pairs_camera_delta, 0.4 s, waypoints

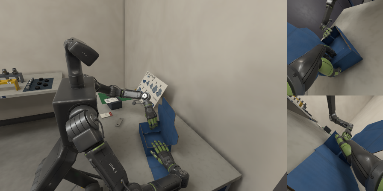R 90 395 936, -25 41 88, -32 -89 33, 30, tips 56 104 74, 27 144 96, 4 153 102, -18 145 97, -40 123 85. L 49 227 1130, 12 93 34, -22 -31 93, 49, tips 15 -19 124, 21 -83 125, 4 -84 125, -12 -75 122, -27 -83 111. Base. Camera 1569, 5 -89 -45

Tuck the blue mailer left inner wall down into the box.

R: position x=-2 y=+9 z=+3 rotation rx=-1.4 ry=+0.0 rz=-0.3 grip=-4 thumb thumb_x=+0 thumb_y=+0 thumb_z=+0 index index_x=+0 index_y=-8 index_z=+8 middle middle_x=+0 middle_y=-1 middle_z=+0 ring ring_x=+0 ring_y=+0 ring_z=+0 little little_x=+2 little_y=-3 little_z=+4 | L: position x=+2 y=+3 z=+9 rotation rx=+1.8 ry=+1.7 rz=-5.7 grip=-5 thumb thumb_x=+0 thumb_y=-4 thumb_z=+0 index index_x=+0 index_y=+1 index_z=+0 middle middle_x=+0 middle_y=+0 middle_z=+1 ring ring_x=-1 ring_y=-1 ring_z=+0 little little_x=-1 little_y=-8 little_z=-2 | base forward=+0 left=+0 turn_left=+0.0
